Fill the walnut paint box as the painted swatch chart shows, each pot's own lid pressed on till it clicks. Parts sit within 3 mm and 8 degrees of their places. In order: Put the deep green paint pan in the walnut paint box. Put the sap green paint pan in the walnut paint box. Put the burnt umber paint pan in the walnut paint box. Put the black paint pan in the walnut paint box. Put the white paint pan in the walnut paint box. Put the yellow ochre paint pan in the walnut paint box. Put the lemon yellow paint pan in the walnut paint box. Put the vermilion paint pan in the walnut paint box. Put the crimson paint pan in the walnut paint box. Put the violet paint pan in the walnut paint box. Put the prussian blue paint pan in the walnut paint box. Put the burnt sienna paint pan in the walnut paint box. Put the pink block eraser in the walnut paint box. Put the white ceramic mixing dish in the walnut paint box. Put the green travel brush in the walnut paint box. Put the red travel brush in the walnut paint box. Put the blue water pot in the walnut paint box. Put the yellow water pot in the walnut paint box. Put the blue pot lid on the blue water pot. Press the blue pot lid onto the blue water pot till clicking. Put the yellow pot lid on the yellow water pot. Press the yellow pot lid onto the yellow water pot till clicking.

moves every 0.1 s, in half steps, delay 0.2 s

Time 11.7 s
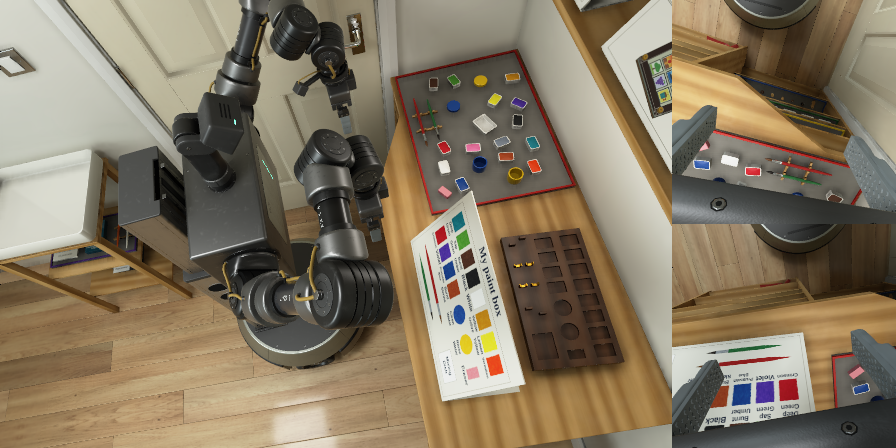C564 R487725359500600500479500598110e483660296 L471726432500600500479500598110e440659488

hold
R500496500 L500496500
R500488500e500488500 L500488500e500488500
R500478500e500476500 L500478500e500476500
R498466500e502464499 L500466500e502464500
R498456500e500458500 L500456500e500458500
R500448500e496452501 L500446500e497452497
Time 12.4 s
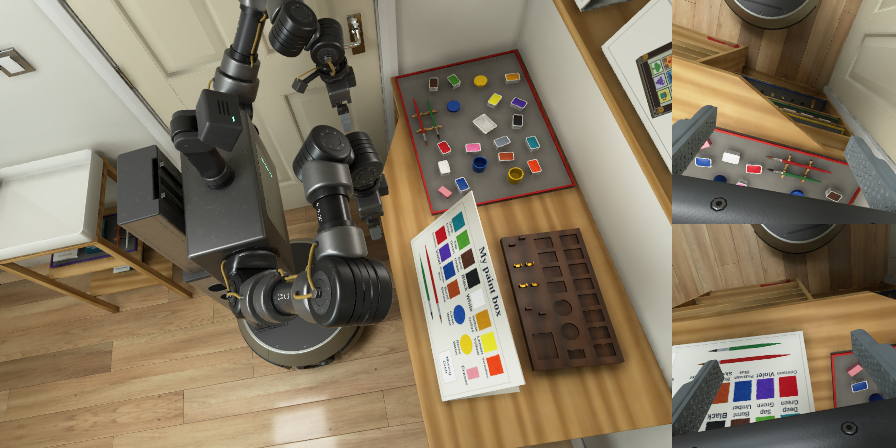C564 R487722359500600500479500598110e483658296 L471723432500600500479500598110e440657487

R500444500e493450502 L498444500e495450497
R500450500e498452501 L498450500e496452499
R500454500e500456500 L498456500e500456500
R500458500e500458500 L500458500e502458500
R500460500e500458500 L502460500e502458500
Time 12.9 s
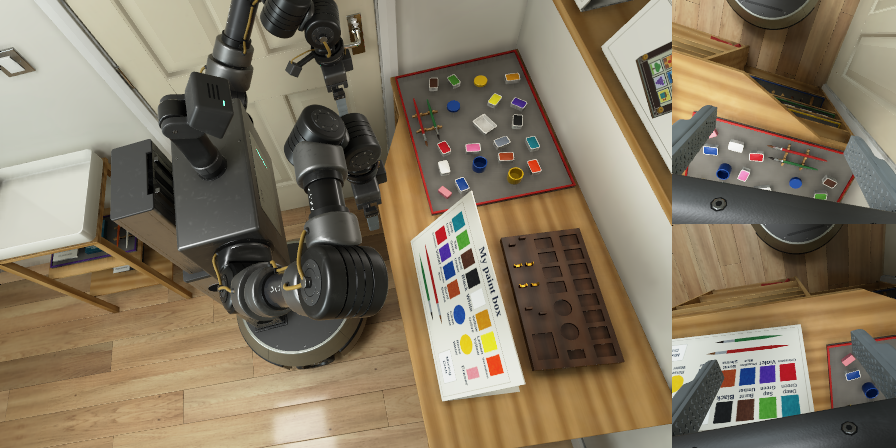C564 R486709359500600500479500598110e482646296 L471710432500600500479500598110e439645487

R500456500e500456500 L500456500e500456500
R500456500e500456500 L498456500e500456500
R500452500e500454500 L498454500e500454500
R500454500e500454500 L500454500e500454500
R500456500e502456500 L500456500e500456500
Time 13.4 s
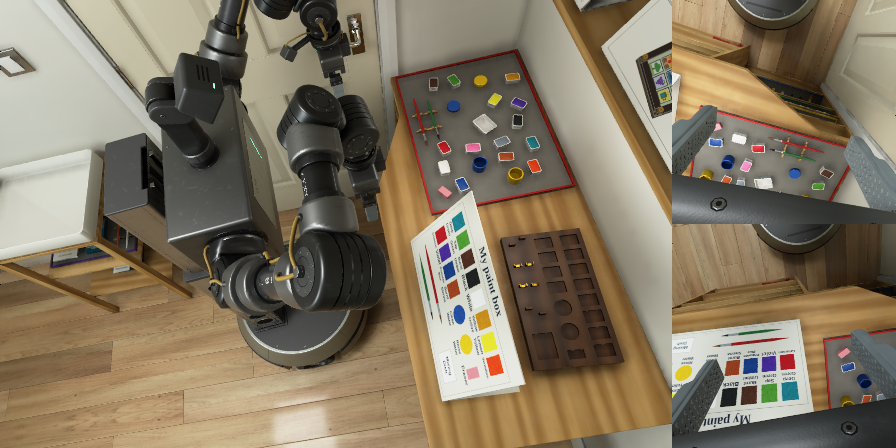C564 R487697359500600500479500598110e482635296 L471699432500600500479500598110e439634487

R500458500e502458500 L500458500e500458500
R500460500e502458500 L500460500e502460500
R500458500e500456500 L500458500e502458500
R500456500e500456500 L500456500e500456500
R498456500e500456500 L500456500e500456500
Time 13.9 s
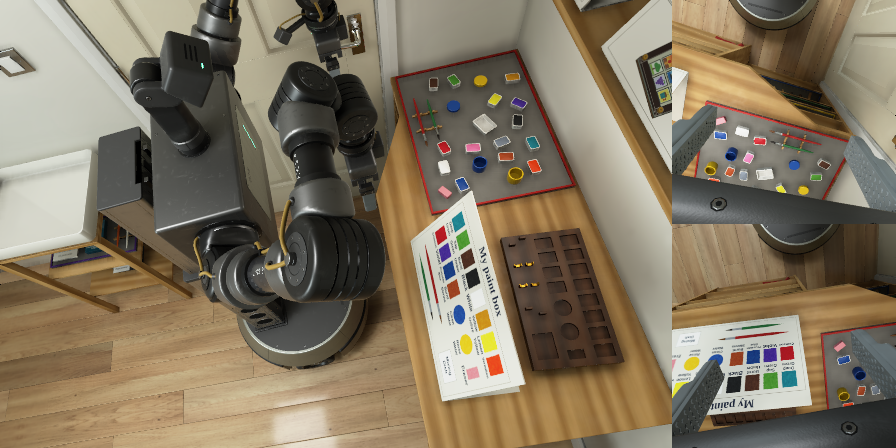C564 R487686359500600500479500598110e482623296 L471688432500600500479500598110e439622487

R498458500e502458499 L500458500e502456500
R500466500e506462499 L500466500e505460503
R502478500e506472499 L500476500e505470503
R500490500
hold
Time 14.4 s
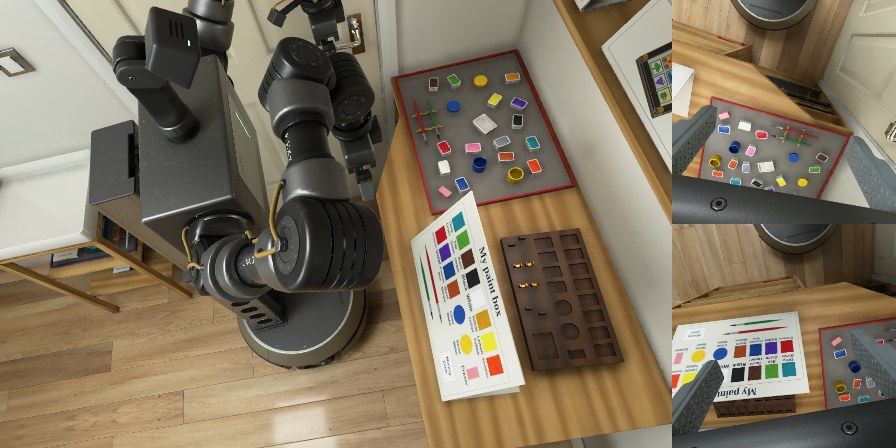C564 R487676359500600500479500598110e482612296 L471677432500600500479500598110e440611487

L500498500
hold
hold
hold
B500500496
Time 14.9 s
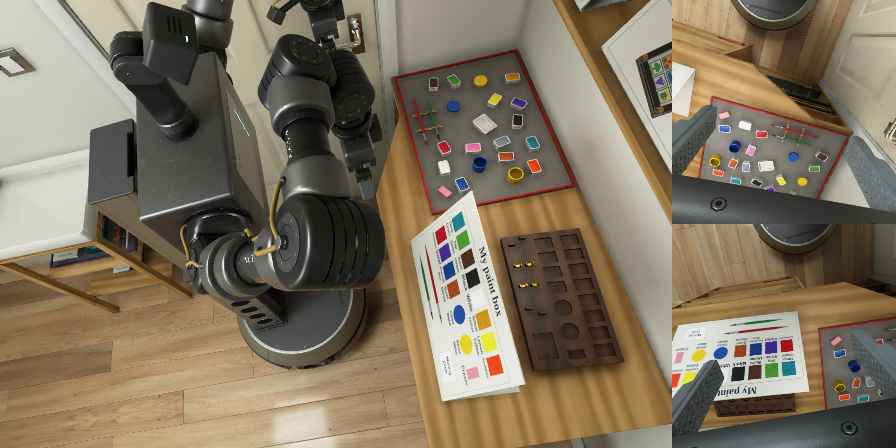C564 R486676359500600500479500598110e483611296 L471677432500600500479500598110e440610488

B500500488
B500500477
B500500466
B500500456
L501500496 B500500447
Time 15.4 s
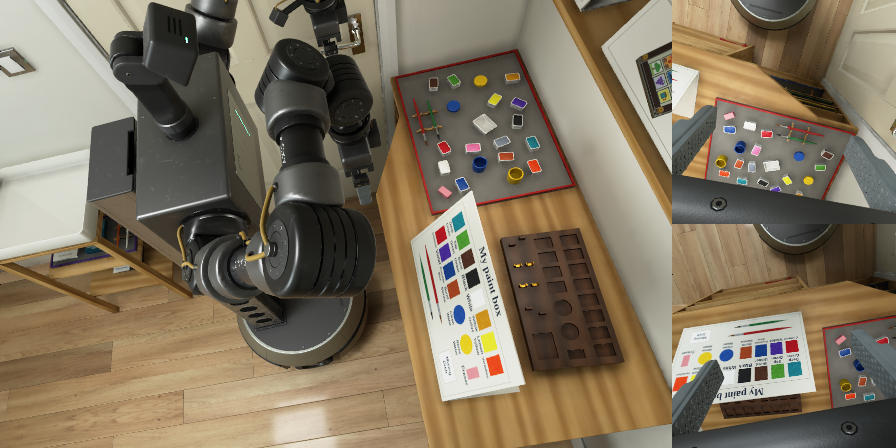C564 R486675355500600500483500598110e480611293 L474677429500600500483500599110e444610486

R501500496 B500500438
L500500498 B500500431
L500498498 B500500426
B500500421
R498498498 B500500418
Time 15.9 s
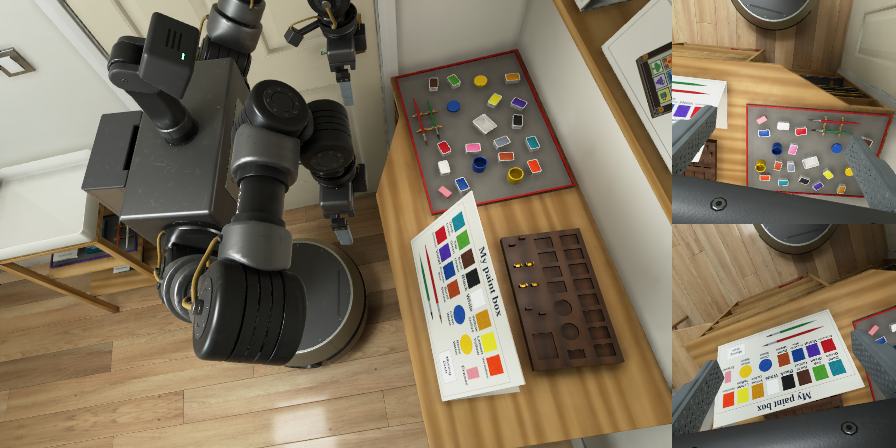C564 R479676336500600500504500600110e462611277 L483677410500600500504500600110e464610474

B500500414
B500500415
R498500500 B500500415
B500500417
B500500420
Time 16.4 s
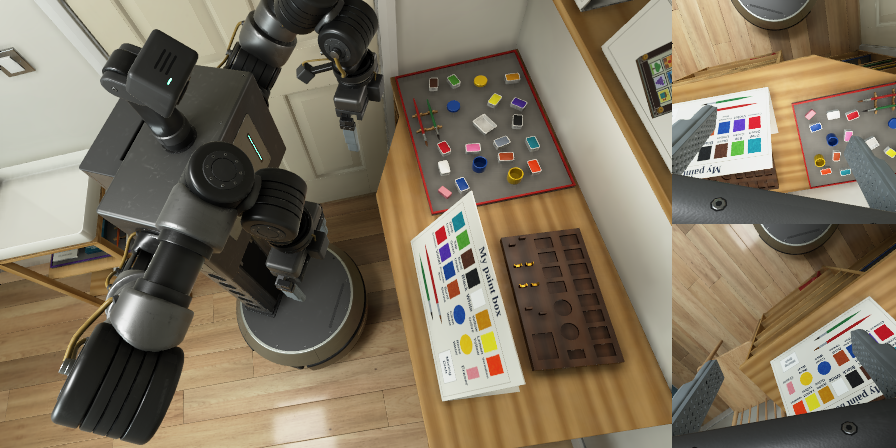C564 R463675312500600500533500594110e430611261 L488677382500600500533500594110e489610449

B500500425
B500500431
B500500437
B500500447
B500500456
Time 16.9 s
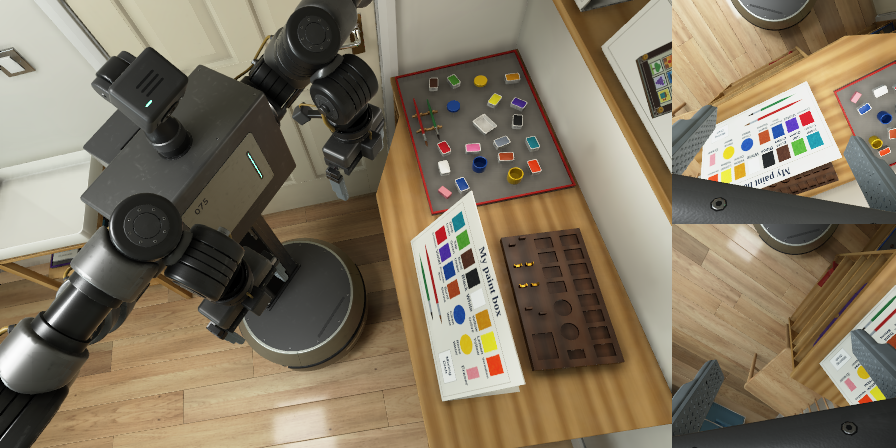C564 R442676295500600500557500582110e396611255 L486677356500600500557500582110e504610419

R502500503 B500500465
B500500475
L501500504 B500500486
R501498502 B503500496
B511500500
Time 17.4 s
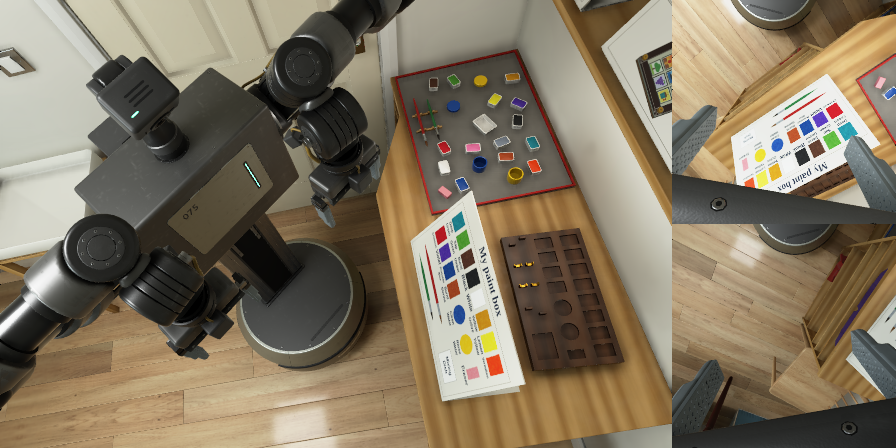C564 R431676289500600500567500574110e378611256 L482677344500600500568500574110e509610402

B518500501
B518500500
hold
hold
B501500500
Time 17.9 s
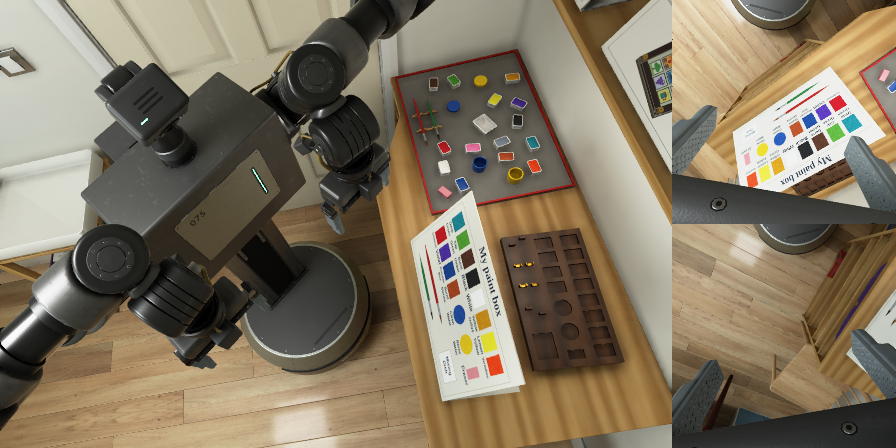C564 R436676285500600500568500574110e381611252 L488677339500600500568500573110e514610397

R489494512 B502500500
B504500501
B505500501
B507500500
B507500500
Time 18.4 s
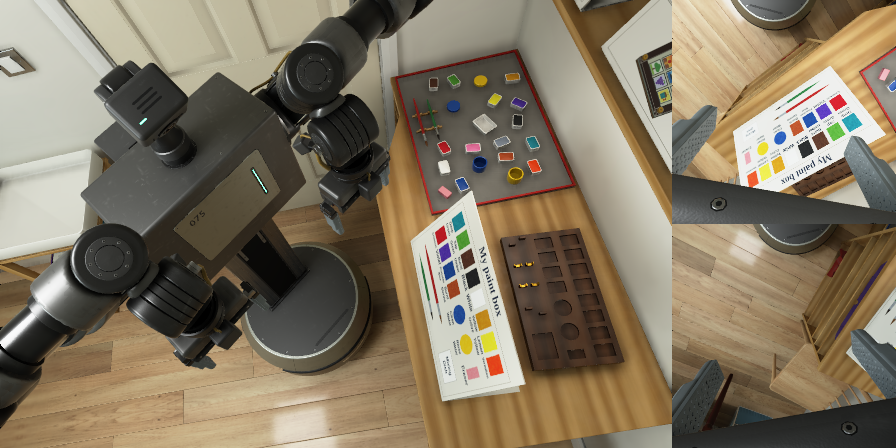C564 R436675285501600500567500574110e383611251 L487676340501600499568500574110e515609396

B508500500
B508500500
B509500500
B510500500
B511500500
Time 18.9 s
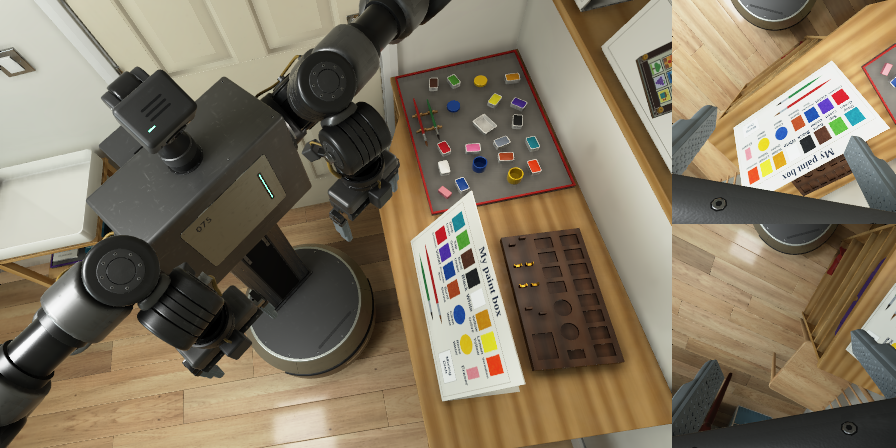C564 R439675282500600500567500574110e386611249 L490676337500600500568500574110e518610394

B511500500
B511500500
B511500500
B511500500
B511500500
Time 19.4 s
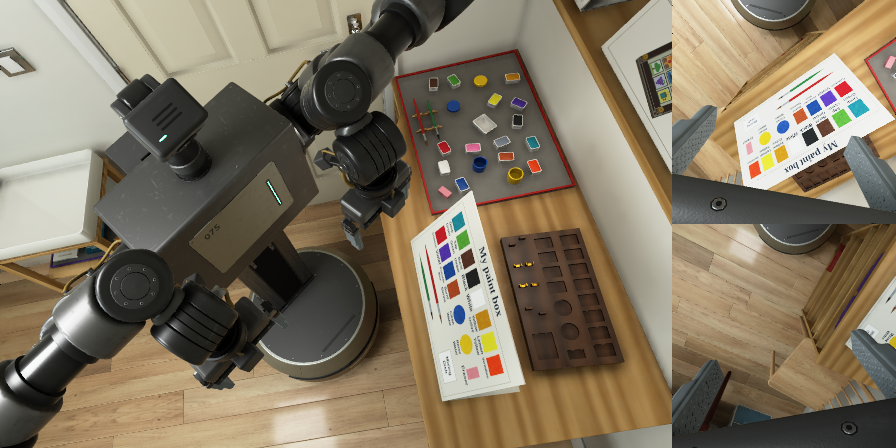C564 R444675278500600500567500574110e390611245 L495677332500600500568500574110e522610390

B512500500
B511500500
B510500500
B510500500
B510500500
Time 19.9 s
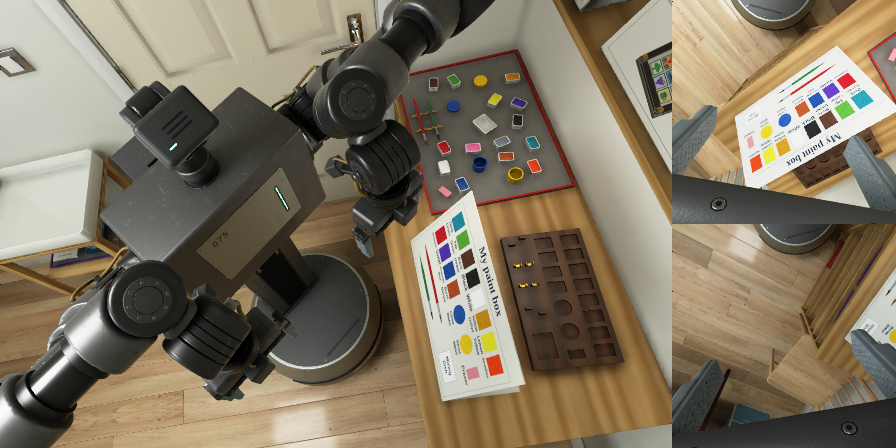C564 R448676274500600500567500574110e394611241 L499677328500600500568500574110e526610386

B509500500
B508500500
B508500500
B507500500
B506500500
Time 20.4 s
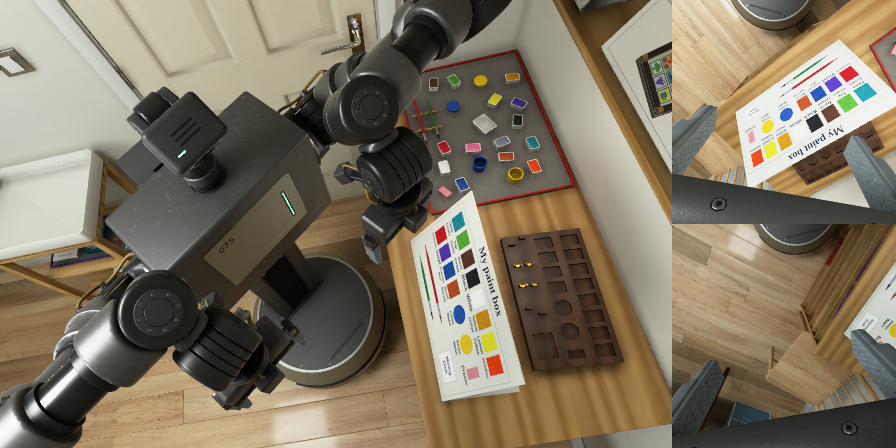C564 R452675271500600500567500574110e397611238 L502677325500600500568500574110e529610383

B504500500
R498500501 B503500500
B502500500
hold
hold
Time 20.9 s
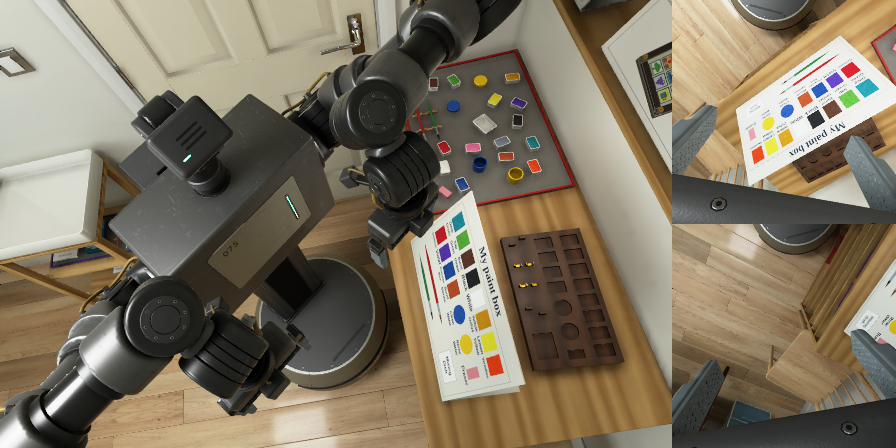C564 R453675269500600500567500574110e399611236 L504677324500600500568500574110e531610381

B501500500
B502500500
B504500500
B504500500
B505500500
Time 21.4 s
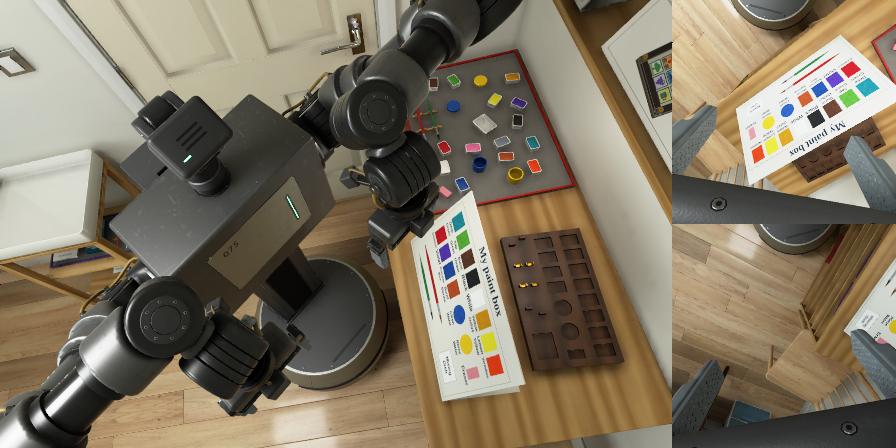C564 R453675269500600500567500574110e400611236 L505677324500600500568500574110e532610381

B505500500
B505500500
B505500500
B505500500
B505500500
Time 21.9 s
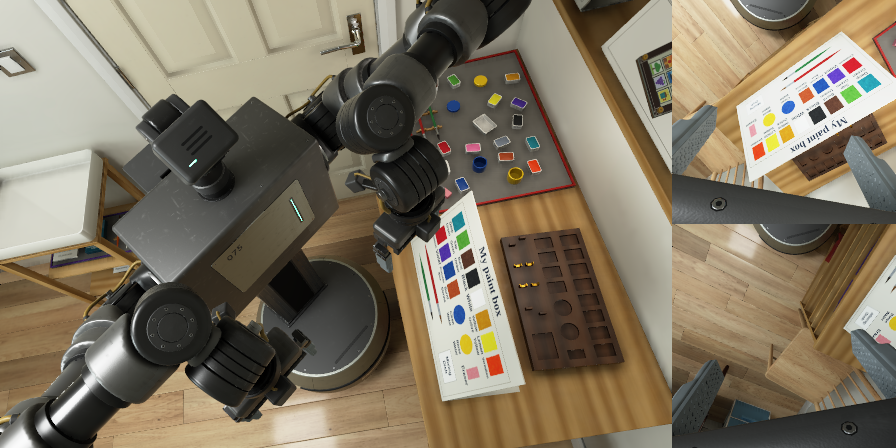C564 R455676267500600500567500574110e402611234 L507677322500600500568500574110e534610379

B504500500
hold
B502500500
hold
hold
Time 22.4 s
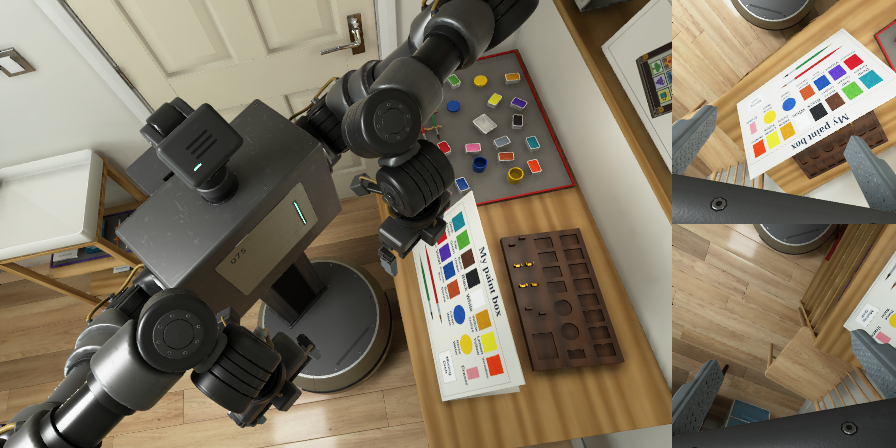C564 R457676266500600500567500574110e403611232 L508677320500600500568500574110e535610378

hold
E506500
E525501
E555502
E590503
E621504
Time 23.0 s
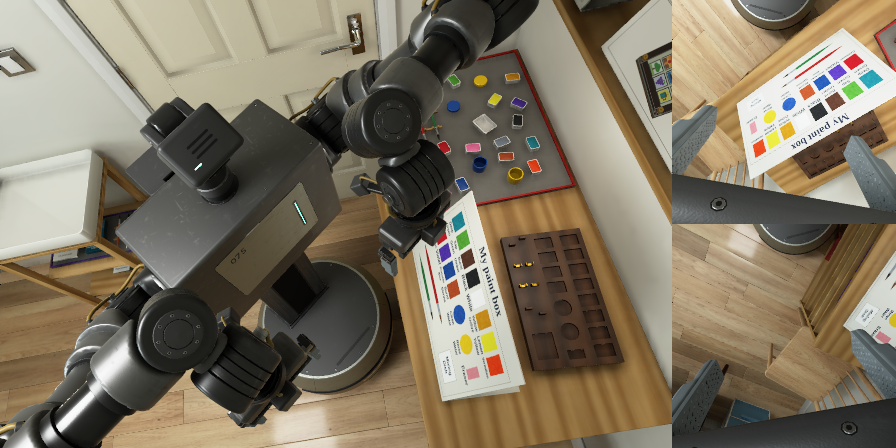C564 R457675266500600500567500574110e403611232 L508677320500600500568500574110e535610378

E642505
E652506
E650506
E635505
E608504
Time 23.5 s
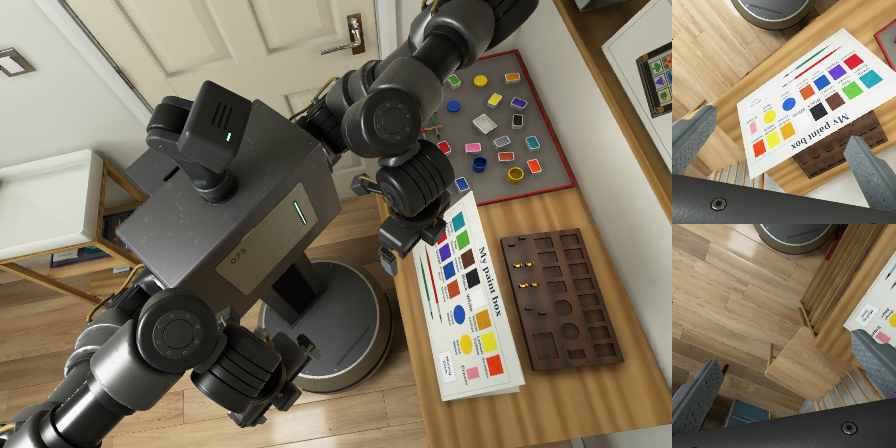C564 R457675266500600500567500574110e403611232 L508677320500600500568500574110e535610378

E572502
hold
hold
hold
hold
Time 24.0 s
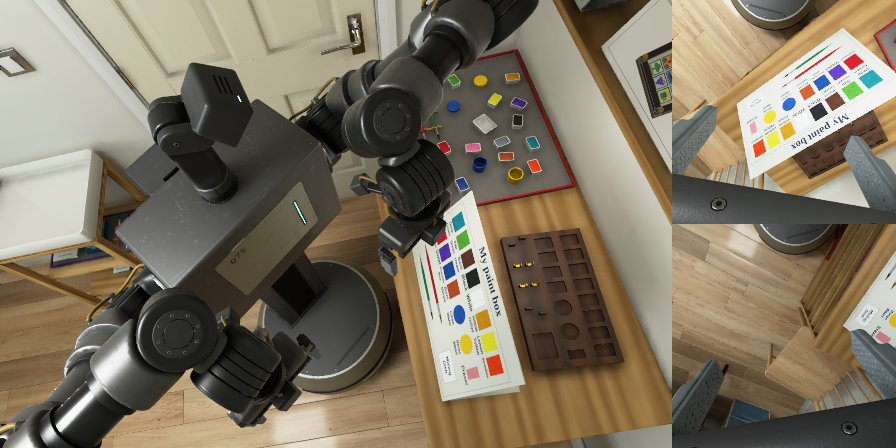C564 R457675266500600500567500574110e403611232 L508677320500600500568500574110e535610378

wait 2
L503502499500498500460
L519512489500490500460e496496503
L540526477498480499460e492492503
L561538465499470497460e488490497
L573546460499464497460e486492487
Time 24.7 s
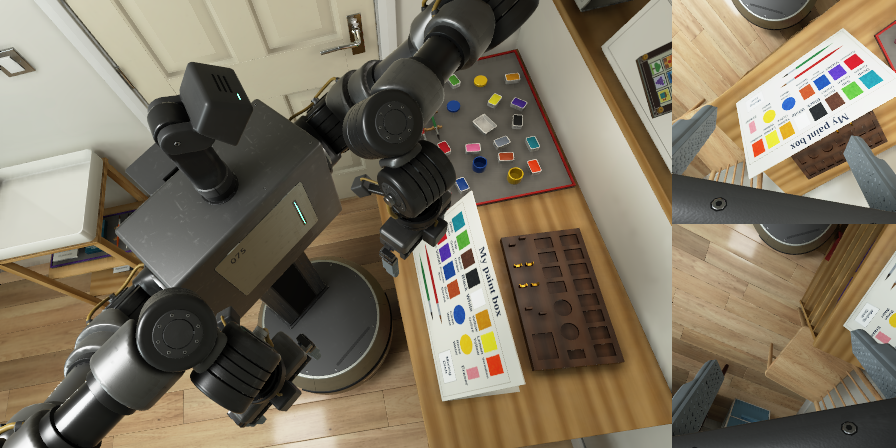C564 R457675266500600500567500574110e403611232 L509678320500600500566500575108e535609378

L581548457497462496500e494500475
L582550455498460495500e509516464
L581552457498460495500e521530457
L580554459498460495500e525536454
L581556462498458495500
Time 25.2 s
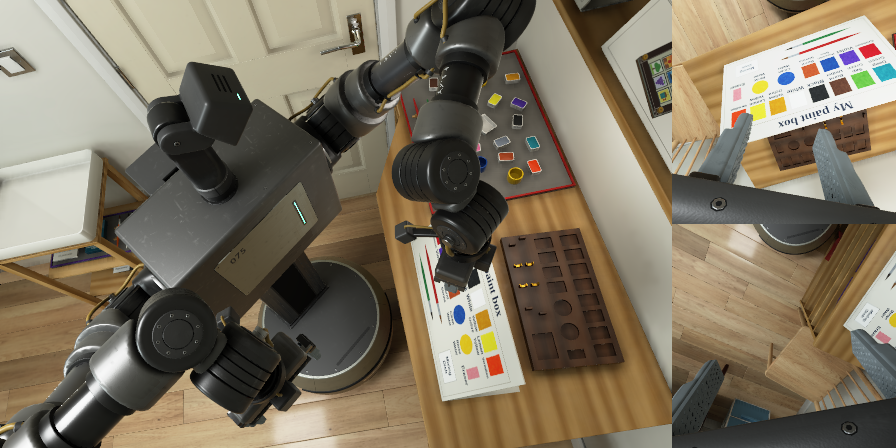C564 R457675266500600500567500574110e403611232 L527689310503600499540500592053e534609373

L578556462499458493500
L575558465501460494500
L571560468501460494500
L569564472501460494500
L570566474501460494500
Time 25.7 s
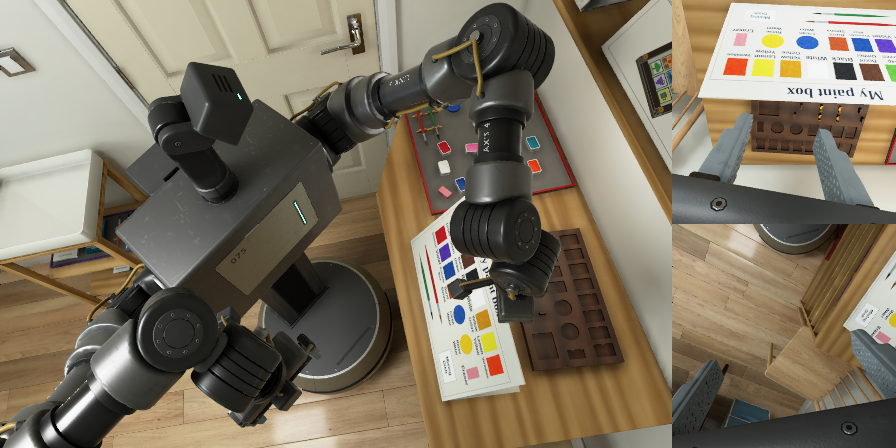C564 R457675266500600500567500574110e403611232 L548703300507600501505499600053e540619361

L569568478500460496500
L565570481500460496500
L561574485502460496500
L558578490502460496500
L555580496501460498500
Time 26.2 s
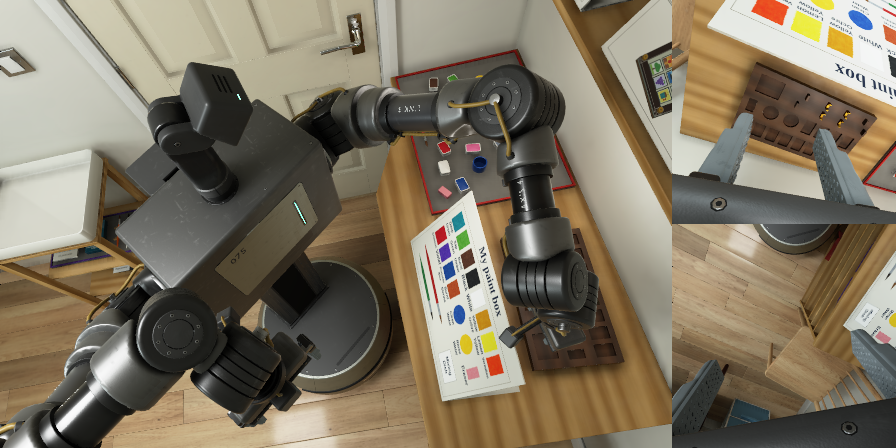C564 R457675266500600500567500574110e403611232 L565719294509599505470498595053e545633349

L552580503501460498500
L548582510501460498500
L545582517500460500500
L541580526499460502500
L534576535497460501500
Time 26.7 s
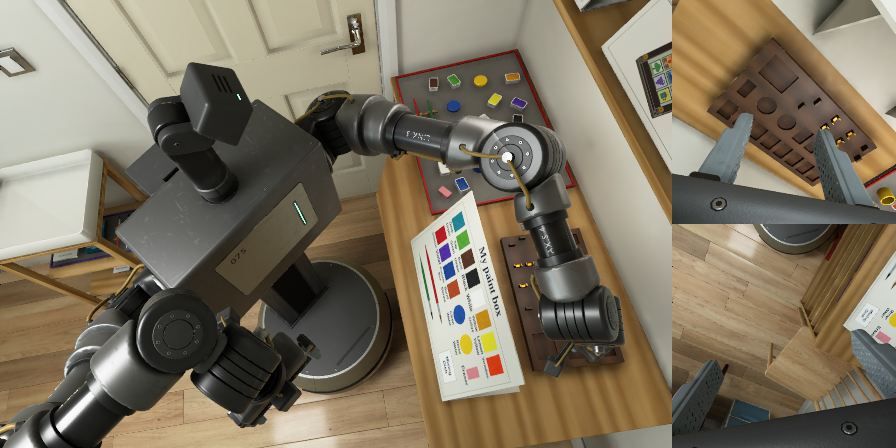C564 R457676266500600500567500574110e403611232 L579740293508599510439497579053e549651341

L529574545497460501500
L525570554497460501500
L519562562496460503500
L513558569495460502500
L510550571493462501500
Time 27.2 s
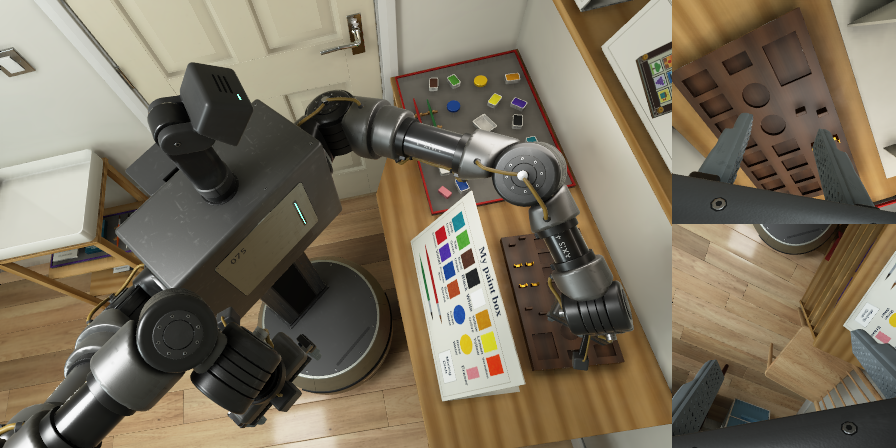C564 R457675266500600500567500574110e403611232 L588759303503599511415497552053e556666345

L507542577492462503500
L505534580492460503500
L504530582493460501500
L502526583493460501500
L499522584493460501500
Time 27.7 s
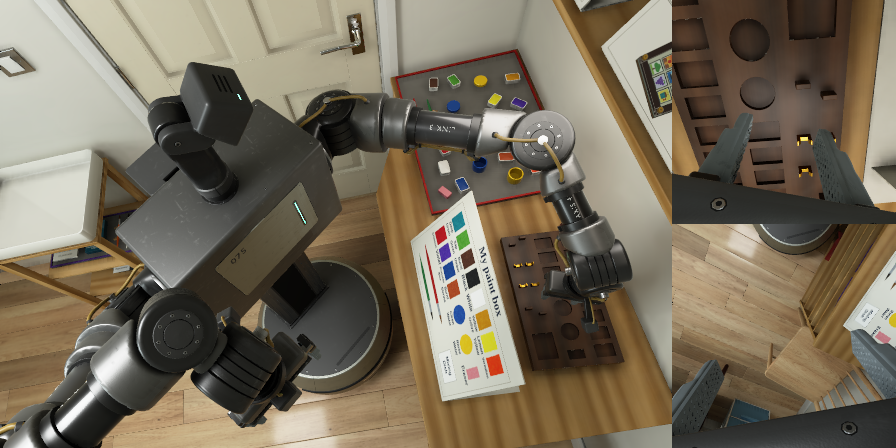C564 R457675266500600500567500574110e403611232 L591772322498600505402497520053e566674366

L501516585491460500500
L501512585492462498500
L501510585492460498500
L501508585492460498500
L501506585492460498500
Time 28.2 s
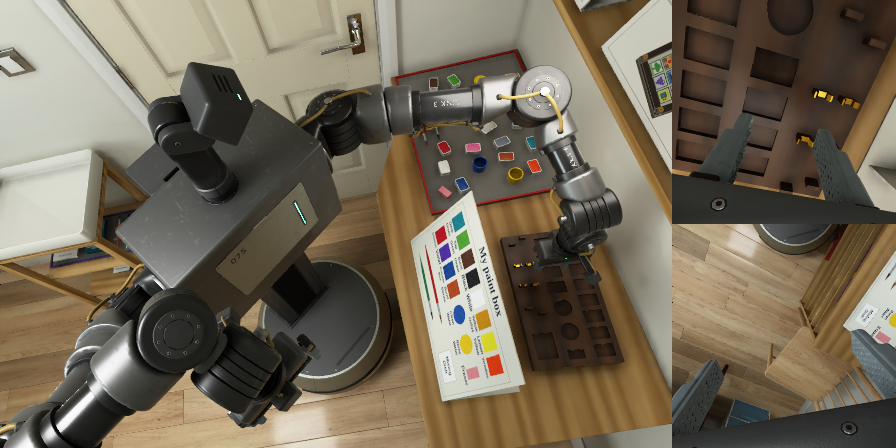C564 R457675266500600500567500574110e403611232 L591777343498600497401497485053e569678393

L504504584495462497500
L504502584495462497500
L504500584495462497500
L504498584494460495500
L504498582495460493500
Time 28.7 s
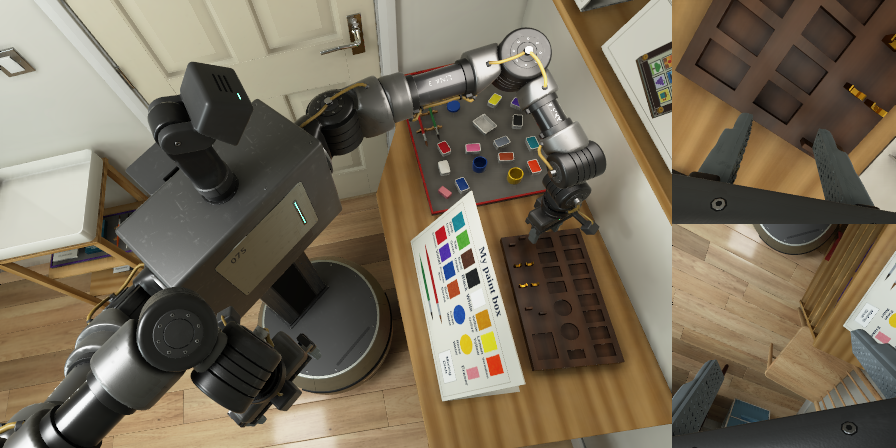C564 R457675266500600500567500574110e403611232 L592778365502600491413497452053e565680418

L506498583496460494500
L507498586495460496500
L508496584495462496500
L508496584496460494500
L509496582499462493500
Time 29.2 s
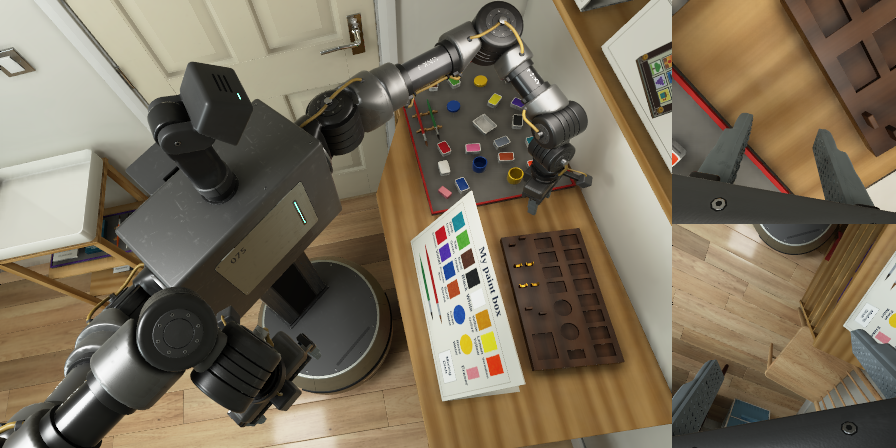C564 R457675266500600500567500574110e403611232 L594778386511599488435498424053e555682439

L509496582499462493500
L511496583499460493500
L513496584499460493500
L513498582499460493500
L513498582501460494500
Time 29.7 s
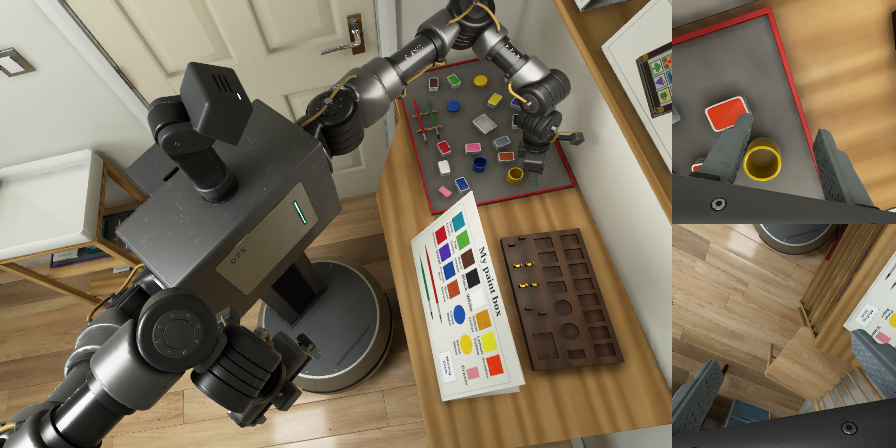C564 R457675266500600500567500574110e403611232 L596777408520598491465499406053e544684454

L515502583501460494500
L516504581501462494500e472510520
L514510571501464494500
L513514560503468495500
L509522545502474496500
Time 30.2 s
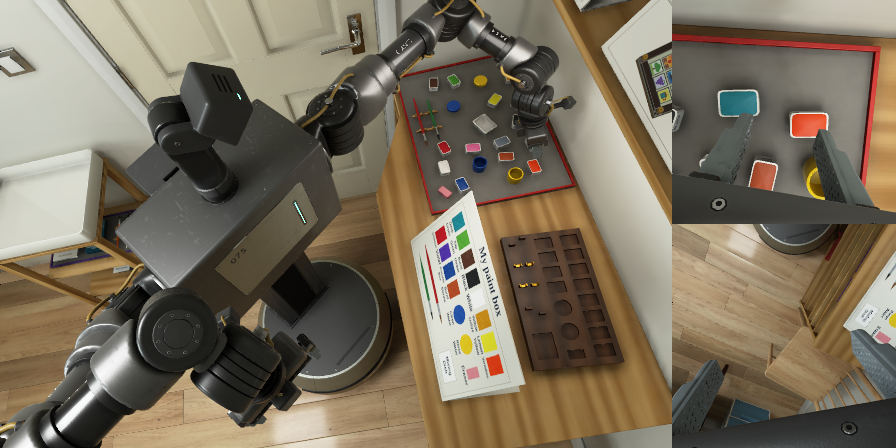C564 R457675266500600500567500574110e403611232 L600777429527596499499499400053e536685462

L507522526501482498500
L504514511
hold
hold
hold
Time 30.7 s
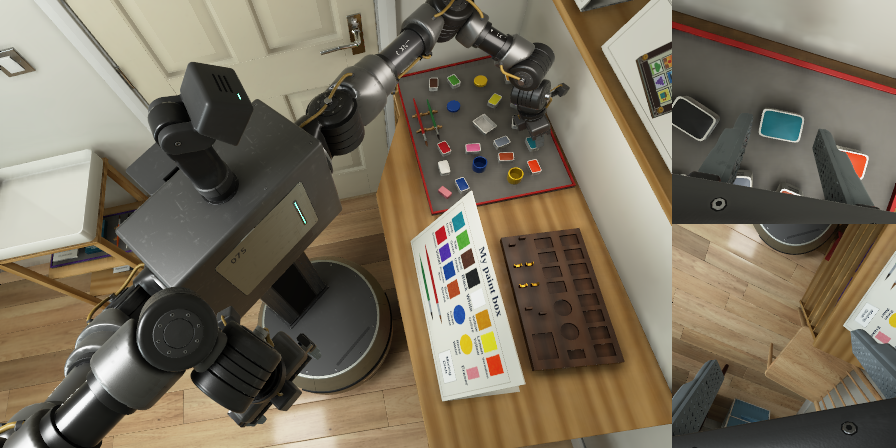C564 R457675266500600500567500574110e403611232 L602782439529596506519500402053e536686462

L498500499
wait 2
L498500499
hold
L498500499500498500500
hold
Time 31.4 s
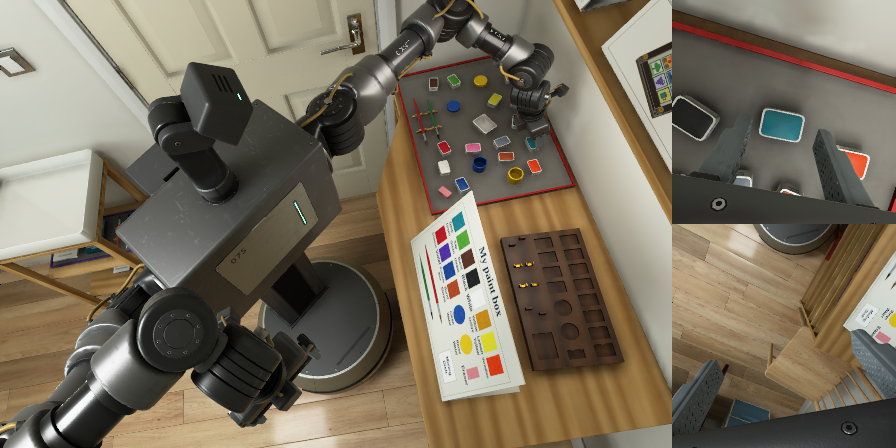C564 R457675266500600500567500574110e403611232 L602782439529596506519500402053e535686463

L500502500
L502518501
L502534501
L500538500
L500532500
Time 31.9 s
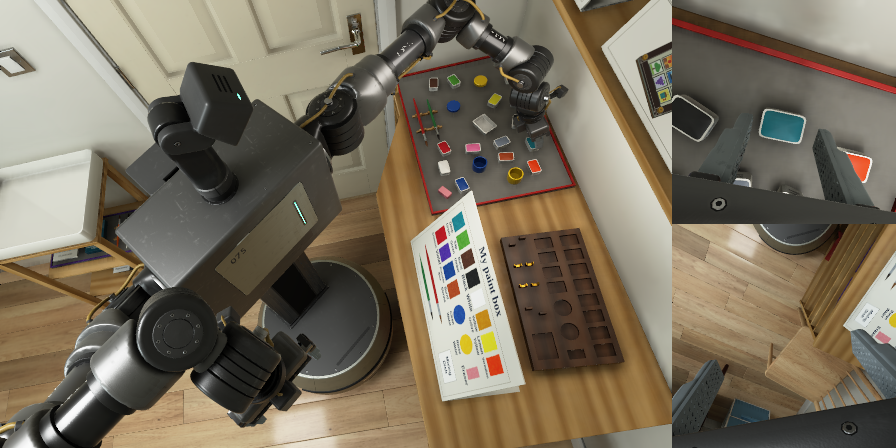C564 R457675266500600500567500574110e403611232 L602784439529596506520500402053e536686462

L500518500
L498506499
hold
L497500501500500500494
L500500500
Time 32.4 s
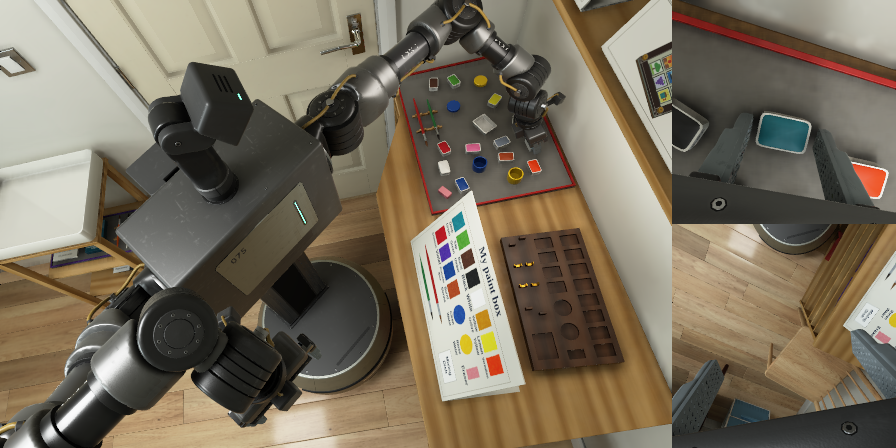C564 R457675266500600500567500574110e403611232 L602790439529596506520500402053e539686459

hold
L500498500500500500494
L500498500
L500498500500500500494
hold
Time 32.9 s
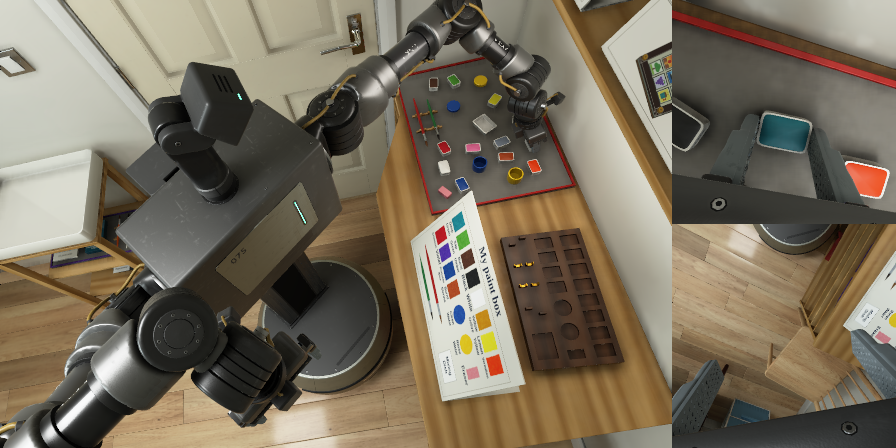C564 R457675266500600500567500574110e403611232 L602790439529596506520500402043e539686459

hold
hold
L498500499500500500494
hold
hold
L500500500
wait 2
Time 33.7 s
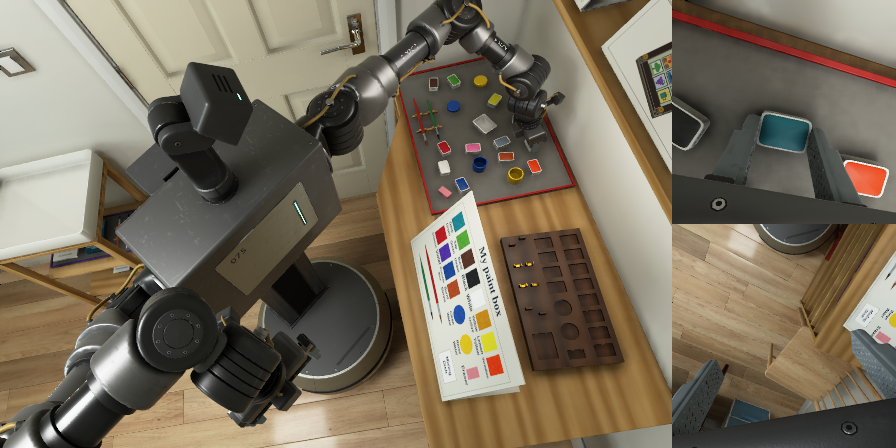C564 R457675266500600500567500574110e403611232 L602790439529596506520500402041e539686459

L502500501
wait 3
L497472496500502500500
L492448489500506500500
L474440467500518500500
L456448443500530500500
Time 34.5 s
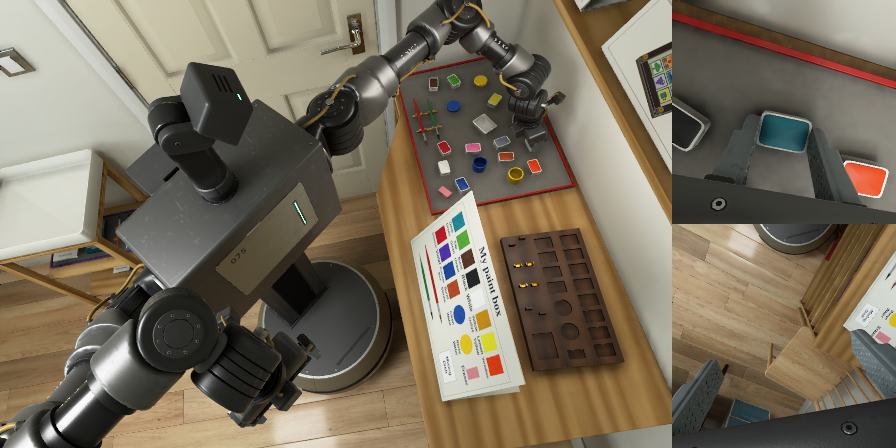C564 R457676266500600500567500574110e403611232 L602788439529596506520500402041e538686460

L449466431500538500500
L453484428500540500500
L460498427500540500500
L466502428499540502500
L472502431499540502500
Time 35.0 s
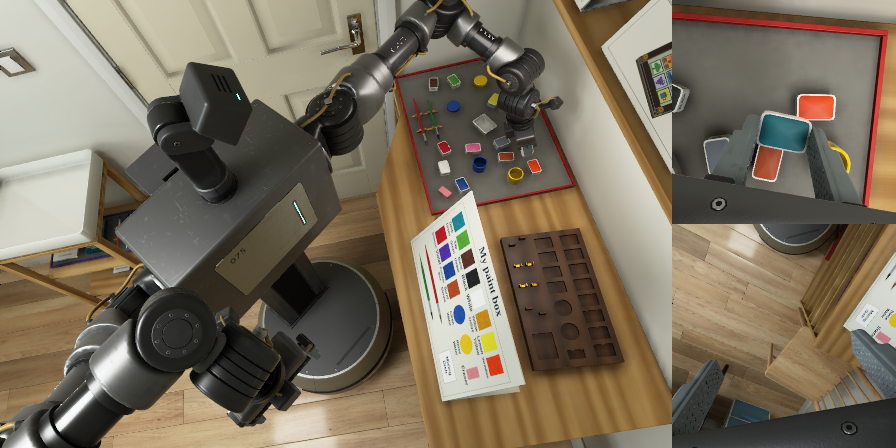C564 R457675266500600500567500574110e403611232 L592777426530595499494500400041e532685465

L476500430499540502500
L481498433500540500500
L489498432500540500500
L495500433500540500500
L501500434497540501500
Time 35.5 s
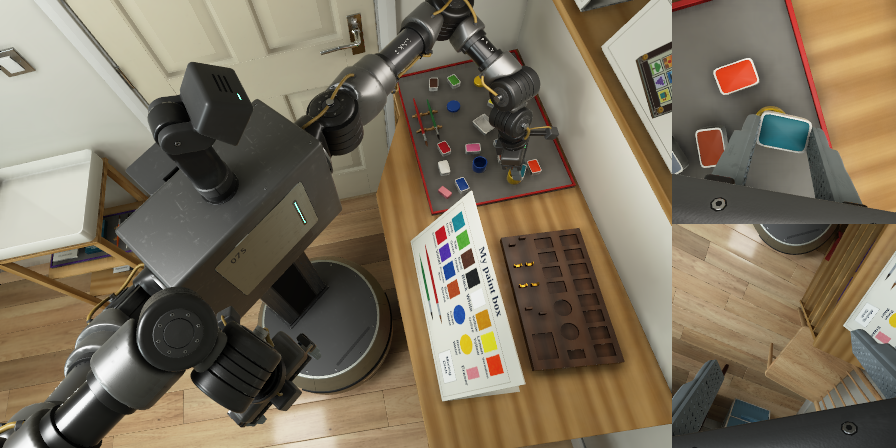C564 R457675266500600500567500574110e403611232 L585778408527596489460500408041e536684462

L506500436497540501500
L512500439500540500500
L518500440500540500500
L523498438500540500500
L532498440500540500500e543494448
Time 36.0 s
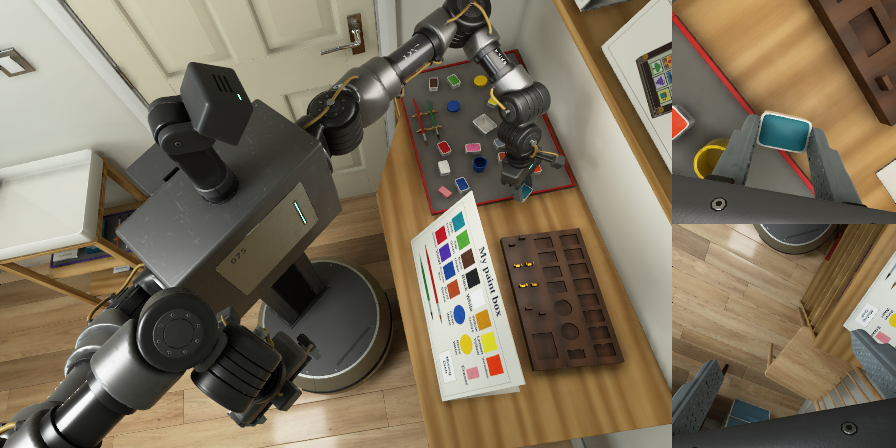C564 R457675266500600500567500574110e403611232 L586778391521596479430500428041e544684454

L537500442500540500500e543488443
L543500443498540499500e540492440
L548500443498540499500
L554498444500540500500
L559498447501540498500
